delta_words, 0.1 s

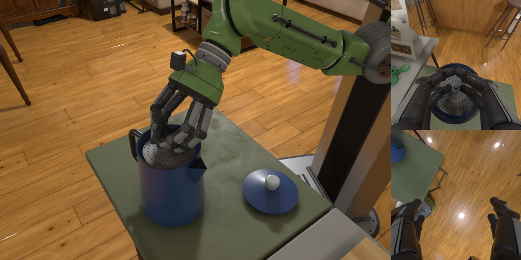R -248 259 745, -5 100 -8, -90 -1 43, 126, tips 18 -74 147, 18 74 147, -18 74 147, -18 -74 147. L -55 366 386, -50 67 -54, -73 0 68, 0, tips 18 5 146, 18 -8 146, -18 -15 146, -18 16 146. Camera 545, 0 66 75, 100 1 0

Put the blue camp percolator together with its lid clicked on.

R right 0 tipaway 0m500500500r500500500 L up 1 near 1 open 10t500512501i500490501m500495500r500505500
